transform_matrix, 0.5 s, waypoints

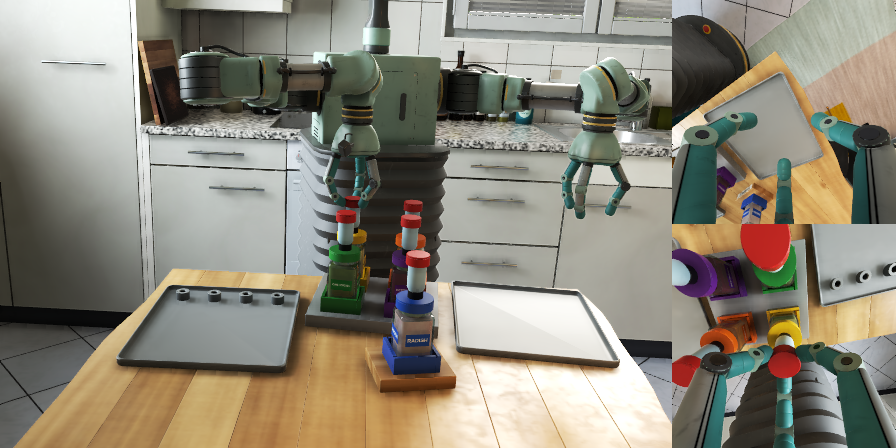R 348 -111 205, 1 0 -100, -82 -57 -1, 28, tips 0 -22 145, 20 11 145, -18 11 145. L 440 333 210, 1 0 -100, 27 96 0, 69, tips 0 43 147, 37 -21 146, -37 -21 146. Base. Camera 1587 -380 525, -94 18 -28, 18 98 4
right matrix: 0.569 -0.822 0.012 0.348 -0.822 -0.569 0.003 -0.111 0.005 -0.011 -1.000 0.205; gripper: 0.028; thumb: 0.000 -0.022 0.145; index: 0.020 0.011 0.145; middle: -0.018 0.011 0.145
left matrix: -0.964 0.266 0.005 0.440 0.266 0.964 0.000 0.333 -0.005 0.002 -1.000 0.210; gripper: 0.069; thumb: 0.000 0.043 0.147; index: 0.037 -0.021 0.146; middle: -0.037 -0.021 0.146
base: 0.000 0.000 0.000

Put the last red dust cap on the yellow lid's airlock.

right matrix: 0.570 -0.822 0.004 0.347 -0.822 -0.570 0.000 -0.111 0.002 -0.003 -1.000 0.203; gripper: 0.032; thumb: 0.000 -0.025 0.145; index: 0.021 0.012 0.145; middle: -0.021 0.012 0.145
left matrix: -0.964 0.266 0.005 0.441 0.266 0.964 0.002 0.333 -0.004 0.003 -1.000 0.209; gripper: 0.070; index: 0.037 -0.022 0.146
